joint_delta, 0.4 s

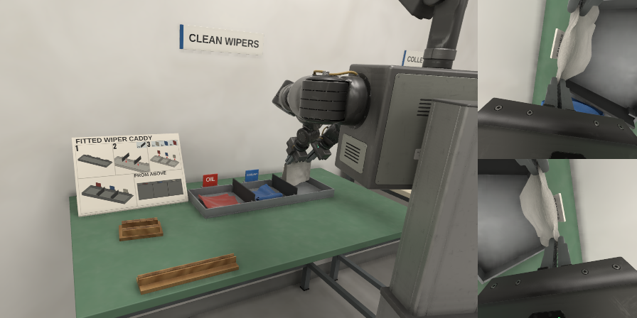R joints 84 -3 -122 39 -27 2 35, 796 -21 149, 57 29 -77, 73 25 64, 4. L joints 87 -2 -120 52 -51 -23 75, 759 92 149, 63 14 -77, -73 -25 -64, 3. Torso joints 845. Base. Camera -665 578 583, 94 -16 -28, -15 -99 6

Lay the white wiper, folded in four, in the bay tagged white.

R463530504561516440500499 L452495501509511470508497 B500500500
